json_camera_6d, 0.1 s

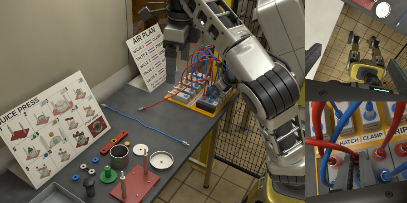R 286 -53 1534, -53 40 75, 57 -49 66, 12. L 64 -88 765, 0 80 60, 35 -56 75, 110. Base. Camera 952, 0 -80 -60
{"right": {"position": [0.286, -0.053, 1.534], "rotation": [-0.635, -0.772, -0.030, 0.567, -0.492, 0.661], "gripper": 0.012}, "left": {"position": [0.064, -0.088, 0.765], "rotation": [-0.935, -0.216, 0.281, 0.354, -0.563, 0.747], "gripper": 0.110}, "base": [0.000, 0.000, 0.000]}

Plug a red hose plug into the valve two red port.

{"right": {"position": [0.286, -0.053, 1.535], "rotation": [-0.644, -0.765, -0.010, 0.574, -0.491, 0.655], "gripper": 0.027}, "left": {"position": [0.063, -0.089, 0.767], "rotation": [-0.935, -0.215, 0.282, 0.355, -0.561, 0.748], "gripper": 0.110}, "base": [0.000, 0.000, 0.000]}
